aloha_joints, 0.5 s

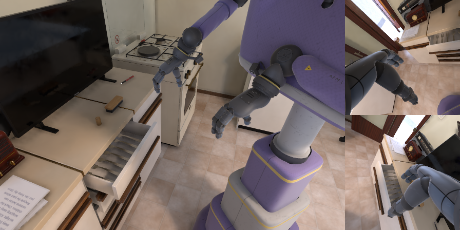R joints -21 45 -15 107 11 -41 40, 317 -371 1092, 0 0 -100, 100 -5 0, 81, tips 17 -8 105, 26 88 107, 7 88 107. L joints 20 9 -79 103 -15 -92 79, 285 -29 1146, 0 0 -100, -100 0 0, 83, tips 17 11 104, 26 -92 107, 7 -92 107. Torso joints 747. Camera 621 276 1511, -35 -70 -62, -90 43 2
[0.357, 0.150, -1.385, 1.802, -0.255, -1.600, 1.372, 1.00, 0.017, 0.011, 0.104, 0.026, -0.092, 0.107, 0.007, -0.092, 0.107, -0.367, 0.792, -0.259, 1.859, 0.199, -0.707, 0.703, 0.98, 0.017, -0.008, 0.105, 0.026, 0.088, 0.107, 0.007, 0.088, 0.107, 0.747]

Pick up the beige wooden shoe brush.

[0.357, 0.151, -1.385, 1.803, -0.256, -1.601, 1.373, 1.00, 0.017, 0.011, 0.104, 0.026, -0.092, 0.107, 0.007, -0.092, 0.107, -0.209, 0.674, -0.175, 1.541, 0.177, -0.710, 0.780, 0.91, 0.017, -0.005, 0.105, 0.026, 0.086, 0.107, 0.007, 0.086, 0.107, 0.747]
